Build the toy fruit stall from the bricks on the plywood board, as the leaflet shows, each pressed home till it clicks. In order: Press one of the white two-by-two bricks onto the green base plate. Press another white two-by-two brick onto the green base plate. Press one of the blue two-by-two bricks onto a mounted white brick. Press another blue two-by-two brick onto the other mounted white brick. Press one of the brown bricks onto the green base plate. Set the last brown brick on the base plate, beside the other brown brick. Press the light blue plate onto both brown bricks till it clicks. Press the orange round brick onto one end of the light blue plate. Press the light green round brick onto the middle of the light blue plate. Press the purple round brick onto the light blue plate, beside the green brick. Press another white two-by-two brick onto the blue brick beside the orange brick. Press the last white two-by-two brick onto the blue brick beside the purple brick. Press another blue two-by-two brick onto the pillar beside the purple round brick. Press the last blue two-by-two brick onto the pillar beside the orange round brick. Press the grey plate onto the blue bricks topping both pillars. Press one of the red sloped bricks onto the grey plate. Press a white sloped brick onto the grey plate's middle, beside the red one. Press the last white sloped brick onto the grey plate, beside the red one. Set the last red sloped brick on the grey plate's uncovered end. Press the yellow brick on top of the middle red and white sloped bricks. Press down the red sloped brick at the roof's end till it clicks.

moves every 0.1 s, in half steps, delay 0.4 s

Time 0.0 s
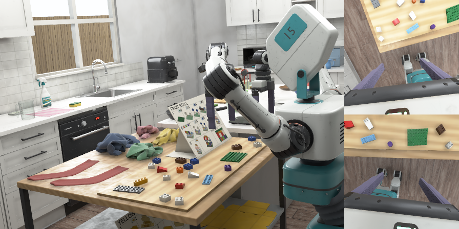C512 R594606685500600500563500578128e660551718 L540591616500600500563500578128e533541543

hold
R500494500 L500494500
R500480500e500482500 L500480500e500482500
R500464500e500464500 L500464500e500464500
R500454500e500456500 L500454500e500454500
R500452500e500456498 L500452500e502456502
R500454500e500458498 L500454500e502458502
R500464500e500462500 L500462500e500462500
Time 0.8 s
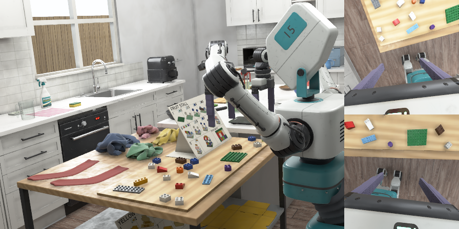C512 R594601685500600500563500578128e660547718 L540587616500600500563500578128e533537543

R500478500e500466504 L500476500e496466498
R500492500
L500502500
hold
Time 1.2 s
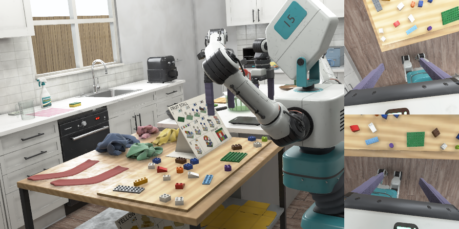C512 R594591685500600500563500578128e660538718 L540577616500600500563500578128e533528544

hold
hold
R487518506500504500500
R469540514500510500500
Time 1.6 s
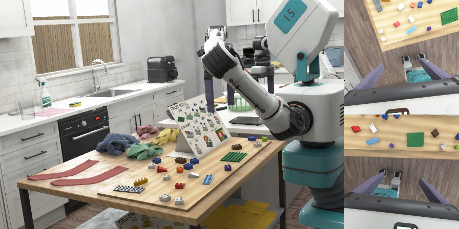C512 R594591685500600500563500578128e660536718 L540576616500600500563500578128e533526543

R454558521500514500500
R445570526500516500500
R443576527500518500500e454516505
R441576527500518502500e454516503
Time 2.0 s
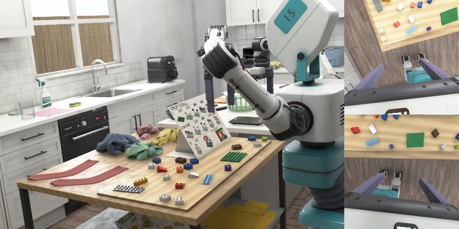C512 R591595686500600500565500576128e658537719 L540576616500600500563500578128e533526543

R441574527500518502500e452522503
R445570526500518502500
R456556521502514502500
R469538514502508502500
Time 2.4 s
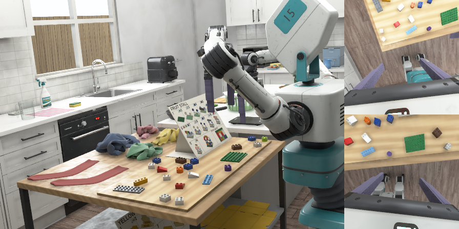C512 R579610692501600500575500566128e648541720 L540576616500600500563500578128e533526543

R483520508500504502500
R494506503
hold
hold
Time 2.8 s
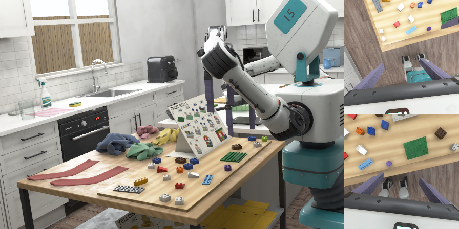C512 R569623697501600500581499559128e639546721 L540576616500600500563500578128e533526543

hold
B500500506
B500500518
B500500531
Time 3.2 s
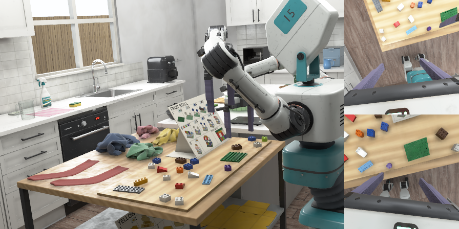C512 R568624697500600500582500558128e639546721 L540576616500600500563500578128e533526543

R498500498 B500500542
R498500498 L500500498 B500500552
B500500561
B500500568
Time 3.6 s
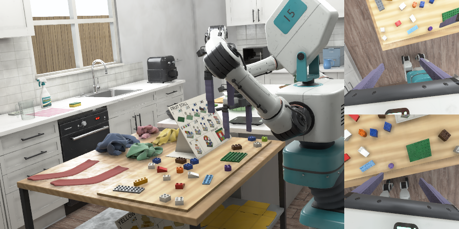C512 R564624694500600500579500562128e633546721 L540576611500600500559500581128e536526538

R500500498 L500500498 B500500573
B500500575
B500500576
B500500575
